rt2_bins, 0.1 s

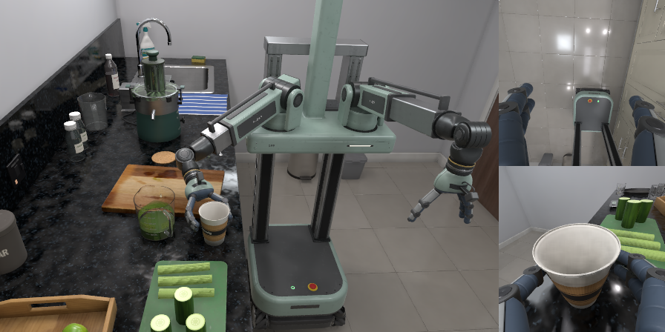R 548 -435 73, 87 37 -34, 39 -92 0, 90, tips 0 -54 146, 12 53 147, -12 53 147. L 683 170 184, 0 0 -100, 0 -100 0, 126, tips 0 75 145, 12 -74 147, -12 -74 147. Camera 1415 -429 797, -85 9 -52, 8 100 5

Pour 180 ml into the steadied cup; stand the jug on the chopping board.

0 128 128 128 128 128 128 73 128 128 128 128 128 128 128 128 128 128 128 128 128 128 128 0 128 128 128 128 128 128 128 128 128
